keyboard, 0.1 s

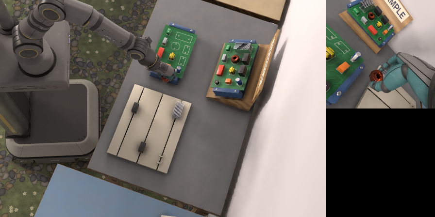R 80 1597 714, 0 100 0, 94 0 -33, 16, tips 13 19 104, 12 59 105, 5 37 55. Base. Camera 1687, 4 94 34, 100 -4 0

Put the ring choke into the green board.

> d6 w22 x15
